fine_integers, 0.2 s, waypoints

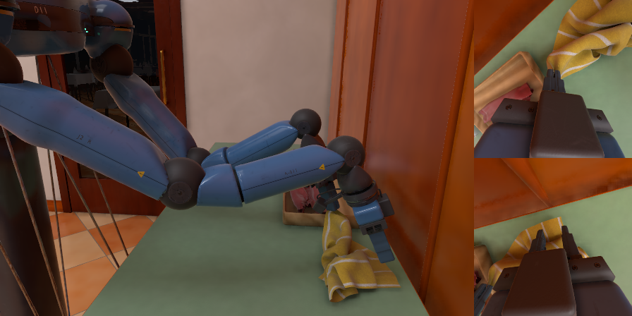R 770 -50 76, 42 0 -91, -6 -100 -3, 35. L 686 123 94, 35 0 -94, -66 -71 -24, 2. Base. Camera 559 -714 468, -13 95 -29, 99 14 -1
77030,-5016,7558,-30503,1017,-6731,3450,68622,12332,9358,-27455,11209,-4902,178,0,0,0

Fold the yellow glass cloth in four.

78173,-4783,5411,-30595,152,-6746,3451,68618,12336,9346,-27459,11208,-4902,0,-1,20,2
